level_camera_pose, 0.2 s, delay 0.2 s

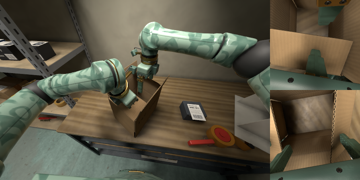R 57 302 353, 1 100 2, 53 -2 85, 110. L -25 328 257, 21 92 34, 68 11 -72, 0. Base. Head 3 45. Camera 577, 0 71 71, 100 0 0
R514575338501600502553498585110 L494582314521592534568511428000 B500500500 E500500

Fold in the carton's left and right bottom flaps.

R511586333500600500552500585110 L494588315526587543585500448000
